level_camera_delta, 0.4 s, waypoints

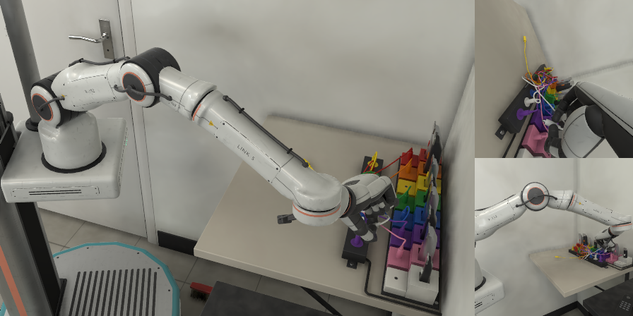R 336 805 801, 59 81 -4, 31 -18 93, 0, tips 25 54 154, 26 80 156, 9 64 89, -14 62 79, -31 59 72. Base. Camera 919, 1 61 79, 100 -2 0

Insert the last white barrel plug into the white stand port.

R557522433478505469500t502513493i502488493m500500500r500500500l501499501
